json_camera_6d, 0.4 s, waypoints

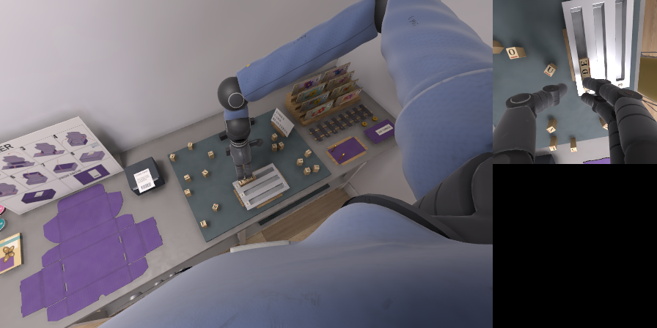R -19 20 901, 2 53 85, 26 81 -52, 24, tips 0 -24 177, 15 22 178, -15 22 178. Head -19 60. Camera 896, 0 -49 -87
{"arm": {"position": [-0.019, 0.020, 0.901], "rotation": [0.965, -0.234, 0.119, 0.261, 0.814, -0.518], "gripper": 0.024, "thumb": [0.000, -0.024, 0.177], "index": [0.015, 0.022, 0.178], "middle": [-0.015, 0.022, 0.178]}, "head": [-0.331, 1.055]}

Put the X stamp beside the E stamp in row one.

{"arm": {"position": [-0.067, 0.019, 0.902], "rotation": [0.925, 0.314, -0.213, -0.379, 0.795, -0.473], "gripper": 0.024, "thumb": [0.000, -0.024, 0.177], "index": [0.015, 0.022, 0.179], "middle": [-0.015, 0.022, 0.178]}, "head": [-0.331, 1.052]}
